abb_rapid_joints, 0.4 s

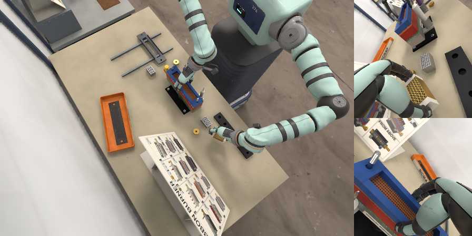R joints 122 17 -102 85 -124 75 -104, 509 118 118, -1 -2 -100, 100 6 -1, 47, tips 13 9 105, 17 69 106, 4 69 106. L joints 50 90 -52 93 142 -63 -41, 489 390 67, 0 0 -100, -50 87 0, 59, tips 12 -6 104, 17 -78 107, 3 -77 105. Torso joints 223. Base. Camera 780 454 940, -18 -26 -95, -85 53 2
T_ROB_R: MoveAbsJ [122.0,17.1,-102.1,85.2,-124.4,74.9,-103.6], vmax, fine, tool0;
T_ROB_R: g_MoveTo 46.9;
T_ROB_R: Set_thumb [12.9,9.2,104.6];
T_ROB_R: Set_index [16.6,68.5,105.6];
T_ROB_R: Set_middle [3.8,68.8,105.6];
T_ROB_L: MoveAbsJ [50.5,90.4,-51.8,92.5,142.4,-62.7,-41.5], vmax, fine, tool0;
T_ROB_L: g_MoveTo 58.8;
T_ROB_L: Set_thumb [12.3,-6.0,104.5];
T_ROB_L: Set_index [17.3,-77.8,106.7];
T_ROB_L: Set_middle [3.1,-77.0,105.2];
Set_torso [222.8];
Set_base [0.0,0.0,0.0];

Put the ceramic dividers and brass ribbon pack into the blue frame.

T_ROB_R: MoveAbsJ [121.8,17.0,-102.2,85.0,-124.4,74.8,-103.6], vmax, fine, tool0;
T_ROB_R: g_MoveTo 51.1;
T_ROB_R: Set_thumb [12.9,7.1,104.7];
T_ROB_R: Set_index [16.9,71.5,105.7];
T_ROB_R: Set_middle [3.7,71.6,105.7];
T_ROB_L: MoveAbsJ [62.8,89.7,-50.2,95.7,145.9,-76.3,-30.1], vmax, fine, tool0;
T_ROB_L: g_MoveTo 44.1;
T_ROB_L: Set_thumb [12.2,-24.0,102.6];
T_ROB_L: Set_index [17.0,-70.3,107.4];
T_ROB_L: Set_middle [3.6,-67.0,104.5];
Set_base [0.0,-0.1,0.0];
